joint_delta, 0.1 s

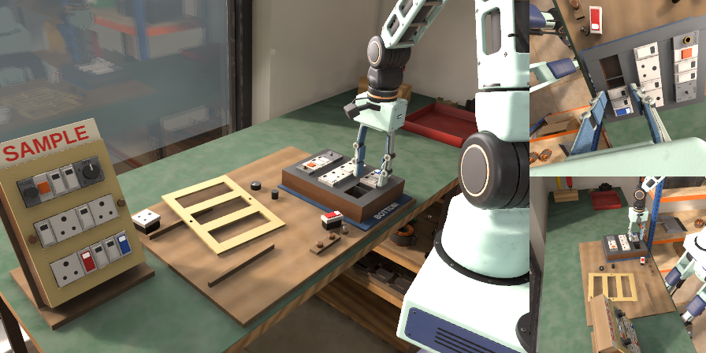R joints 51 21 9 123 -5 37 -117, 321 -268 95, 0 0 -100, 98 -19 0, 54. Torso joints 385. Base. Camera -5 668 611, 48 -73 -49, -83 -56 2

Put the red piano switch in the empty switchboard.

R489470495499512529543500 B500500500
